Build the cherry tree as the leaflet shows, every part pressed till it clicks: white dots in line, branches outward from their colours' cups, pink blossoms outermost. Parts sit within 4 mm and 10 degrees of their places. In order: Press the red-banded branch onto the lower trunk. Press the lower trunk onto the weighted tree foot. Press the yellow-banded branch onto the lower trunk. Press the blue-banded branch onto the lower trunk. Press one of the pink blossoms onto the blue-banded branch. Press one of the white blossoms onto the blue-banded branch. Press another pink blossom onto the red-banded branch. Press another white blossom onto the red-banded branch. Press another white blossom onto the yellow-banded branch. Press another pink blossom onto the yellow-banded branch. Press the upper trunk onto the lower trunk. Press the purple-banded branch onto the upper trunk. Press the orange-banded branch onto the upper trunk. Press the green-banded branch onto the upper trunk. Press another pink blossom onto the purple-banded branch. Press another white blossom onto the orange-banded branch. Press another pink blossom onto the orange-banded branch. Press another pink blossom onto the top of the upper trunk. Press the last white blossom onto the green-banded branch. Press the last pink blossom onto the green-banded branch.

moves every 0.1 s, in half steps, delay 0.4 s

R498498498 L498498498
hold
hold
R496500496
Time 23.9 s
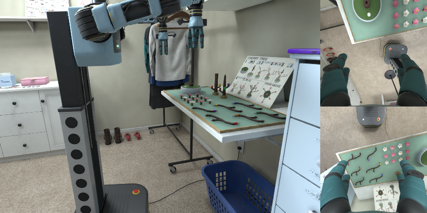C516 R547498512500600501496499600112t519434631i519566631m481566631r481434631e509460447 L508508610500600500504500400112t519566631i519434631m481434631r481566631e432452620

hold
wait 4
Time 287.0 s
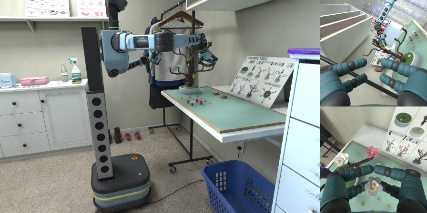C516 R585525592545574550571505429000t519493608i519507607m481512609r481489609e509490510 L503515674566483427479589460024t518520609i519480609m481480609r481520609e396546693

R441408567500500498500t500499500i500501500m500497498e508452536
R427418567r500503498e505452532
R417432566500500496500t500502499i500497498m500494496r500506496
R407446568500500494500t500504498i500494496m500491494r500509494
R401462570500500494500t500504497
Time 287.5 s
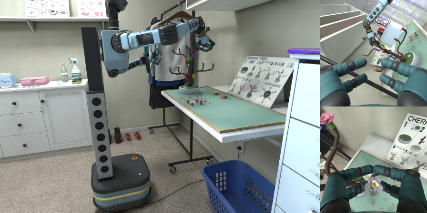C516 R580502606544575550570505429000t519493608i519507608m481512610r481489610e513480519 L503515674566483427479589460024t518520609i519480609m481480609r481520609e396545693

R395480569500498494500t500502498i500497497m500493495r500507495
R395498569500498494500t500499500i500501500m500497498r500503498
R399514564500498494500
R411528556500500494500t500499501i500501501e505486534
R434536539r500503498
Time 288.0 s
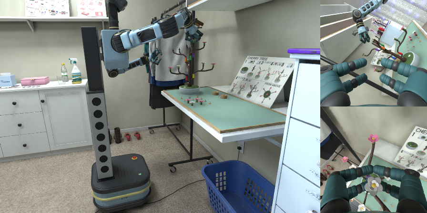C516 R562490621547573549570503429000t519494607i519506607m481512610r481489609e514473525 L503515674566483427479589460024t518520609i519480609m481480609r481520609e396545693

R459538522t500502499i500497498m500494496r500506496
R482528507500498500500t500504497i500494496m500491494r500509494
hold
Rt500502499i500497498m500493496r500507496
Rt500499501i500501501m500497498r500503498
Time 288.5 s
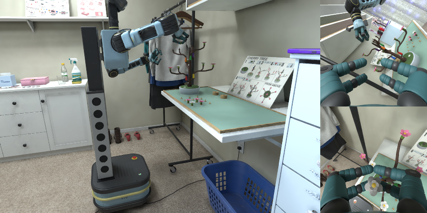C516 R543494634551571549570499429000t519492608i519507608m481512610r481489610e515471532 L503515674566483427479589460024t518520609i519480609m481480609r481520609e396545693

hold
Rr500503498
hold
R498500496t500502498i500497498m500494496r500506496
Rt500504497i500494496m500491494r500509494
hold
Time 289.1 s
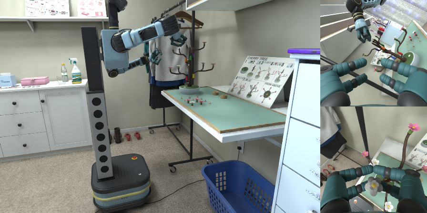C516 R542497634550571550571499430000t519493608i519507608m481512610r481489609e515471532 L503515674566483427479589460024t518520609i519480609m481480609r481520609e396545693

R498498496t500501500i500499499m500495497r500504497
Rt500499500i500501500m500497498r500502498
hold
Rr500503498
R498500498t500501499i500499499m500496497r500505497
R498504496500502500500t500503498i500496497m500493495r500508495
R498508496t500504498i500494496m500491494r500509494
R498510496t500502499i500497498m500493496r500507496
R498512496t500499501i500501501m500497498r500503498
R498512498
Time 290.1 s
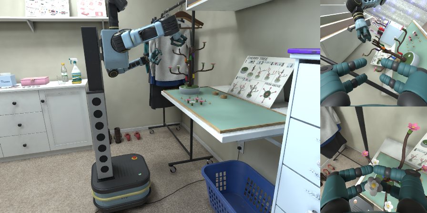C516 R542497634550571550571499429000t519493607i519506607m481512609r481489609e515472531 L503515674566483427479589460024t518520609i519480609m481480609r481520609e396545693

R498510498m500497498
Rr500503498
Rt500502499i500497498m500494496r500506496
Rt500504497i500494496m500491494r500509494
hold
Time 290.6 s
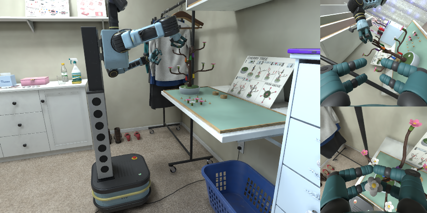C516 R542500634550571549570499429000t519492608i519507608m481512609r481489609e515473531 L503515674566483427479589460024t518520609i519480609m481480609r481520609e396545693

Rt500501500i500499500m500495498r500504498
Rt500499501i500501500m500496498r500503498
R498502498t500495501i500505501m500499499r500500499
R494502492t500492501i500509501m500503499r500496499
R485502481t500492501i500509502m500504500r500496500
